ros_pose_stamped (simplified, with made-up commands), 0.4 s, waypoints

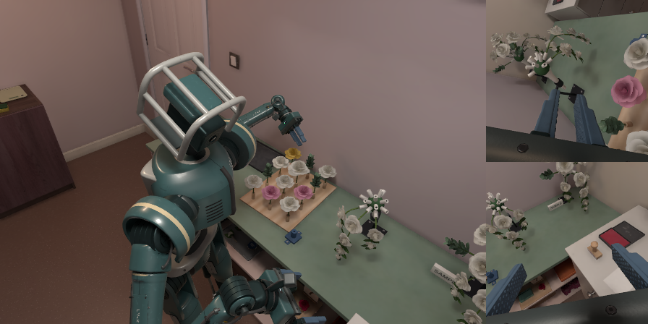R 439 -176 412, 63 59 -51, 68 -73 0, 110. L 228 548 358, 72 -49 -48, -51 9 -86, 20. Base. Camera 451 -627 1147, -31 73 -61, 92 40 2
right_pose: {position: {x: 0.4385, y: -0.1761, z: 0.4124}, orientation: {x: -0.809, y: -0.320, z: -0.459, w: 0.181}}
right_gripper: {position: 0.1100}
left_pose: {position: {x: 0.2282, y: 0.5478, z: 0.3580}, orientation: {x: -0.482, y: 0.714, z: -0.471, w: 0.189}}
left_gripper: {position: 0.0202}
base: {forward: 0.0000, left: 0.0000, turn_left: 0.000}

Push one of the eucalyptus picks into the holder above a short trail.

right_pose: {position: {x: 0.4386, y: -0.1761, z: 0.4124}, orientation: {x: -0.809, y: -0.320, z: -0.459, w: 0.181}}
left_pose: {position: {x: 0.1323, y: 0.5822, z: 0.3075}, orientation: {x: -0.615, y: 0.559, z: -0.496, w: 0.251}}
